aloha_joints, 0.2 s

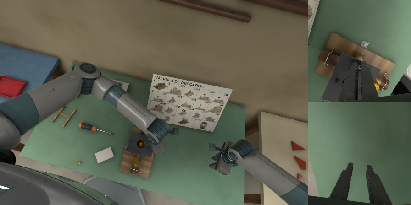R joints 85 72 -121 118 69 -60 -30, 427 -434 147, 0 0 -100, 99 -12 0, 31. L joints 64 0 -100 104 62 -87 60, 386 -127 140, 0 0 -100, -74 -68 0, 8. Torso joints 925. Base. Camera 165 -131 1037, 45 8 -89, 36 -93 10
[1.123, -0.006, -1.746, 1.816, 1.088, -1.526, 1.046, 0.06, 1.480, 1.256, -2.119, 2.068, 1.199, -1.043, -0.522, 0.24, 0.925, 0.000, 0.000, 0.000]

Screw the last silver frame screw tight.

[1.212, -0.024, -1.838, 1.819, 1.151, -1.423, 0.445, 0.00, 1.480, 1.257, -2.118, 2.069, 1.199, -1.043, -0.522, 0.24, 0.925, 0.000, 0.000, 0.000]
